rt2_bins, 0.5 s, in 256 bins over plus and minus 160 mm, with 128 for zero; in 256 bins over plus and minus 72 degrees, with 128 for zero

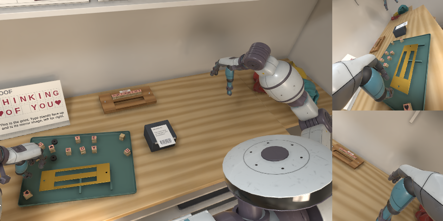R 720 -282 245, 0 0 -100, 100 0 0, 119, tips 21 -14 152, 30 130 154, 6 130 155. L 615 567 93, 2 0 -100, -57 82 -1, 16, tips 21 -33 153, 23 -84 155, 9 -54 92. Base. Camera -13 418 1018, 60 -35 -72, -39 -91 12

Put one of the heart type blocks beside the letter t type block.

0 128 128 128 128 128 128 0 128 128 128 128 128 128 128 128 128 94 164 109 128 129 116 222 128 128 128 128 128 128 128 128 128 128 128 128
